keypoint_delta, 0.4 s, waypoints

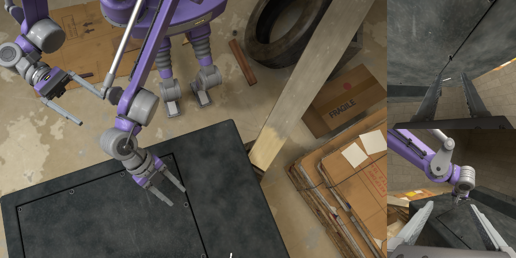R -269 684 255, 84 10 -54, -52 -15 -84, 80. L -49 810 40, 52 72 -46, 67 -1 74, 40. Camera 1622, 0 96 28, 100 0 0

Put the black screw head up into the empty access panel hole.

R500500500 L495486505500500500500501500
